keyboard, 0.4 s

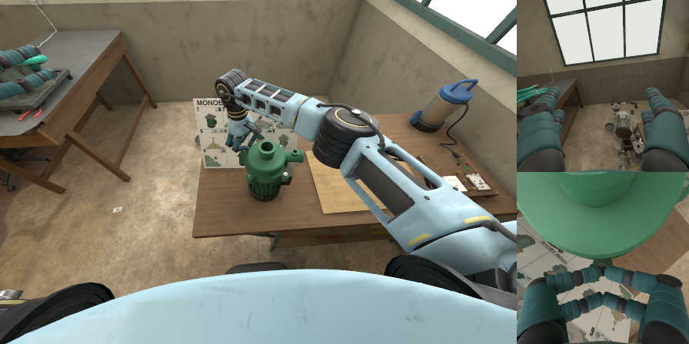R -48 481 413, 9 99 -8, -69 0 -72, 3, tips 19 -9 110, 19 10 109, -19 6 108, -19 -6 108. L -455 148 320, -12 7 99, 98 14 11, 112, tips 19 66 131, 19 -66 131, -19 -66 131, -19 66 131. Base. Camera 675, 0 84 54, 100 0 0

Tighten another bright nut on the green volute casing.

R> d3 w2 i1 e10 l1 z2 thumb 0 -8 4 index 0 10 5 middle 0 8 4 ring 0 -7 4
